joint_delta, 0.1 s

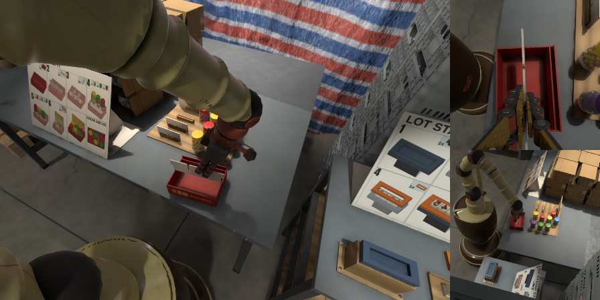R joints 11 -12 41 104 21 57 -130, 424 11 108, -10 33 -94, 96 28 0, 2. Torso joints 54. Base. Camera 136 -225 632, 57 33 -76, 54 -84 4

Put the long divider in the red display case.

R501504508502503486493498 B500500500
